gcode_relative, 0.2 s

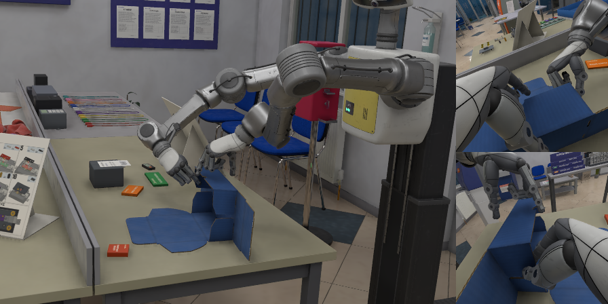R 606 -141 109, -71 11 -70, 15 99 0, 0, tips 17 39 134, 19 53 135, 7 48 68, -11 47 60. L 571 -44 174, 2 -34 -94, -100 -4 -1, 64, tips 10 4 134, 16 -107 136, 7 -47 80, -11 -43 71. Base. Camera 984 1581 667, -26 -93 -25, -97 25 5

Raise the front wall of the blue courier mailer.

T1 M100 (index) 0.8 -1.3 -0.1
T2 G91 G1 X1.3 Y0.2 Z-14.8 A-0.1 B-0.2 C-0.2 S51.4
T2 M100 (thumb) 1.4 -6.5 0.0
T2 M100 (index) 0.0 7.1 0.1
